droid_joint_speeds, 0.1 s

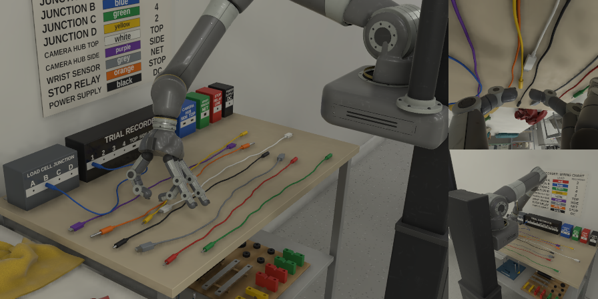R joints 8 70 42 100 -43 30 -157, 503 333 49, -15 40 -90, -97 -24 6, 20, tips 0 -22 157, 30 125 157, 0 21 160, -30 117 164. Torso joints 945. Base. Camera -388 1323 761, 52 -76 -40, -82 -58 3

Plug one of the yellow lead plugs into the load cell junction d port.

[-0.10, 0.16, -0.07, -0.15, -0.03, -0.05, 0.02, 0.87, 0.000, 0.000, 0.000, 0.000, 0.000, 0.000, 0.000, 0.000, 0.000, 0.000, 0.000, 0.000, -0.001, 0.000, 0.000, 0.00]
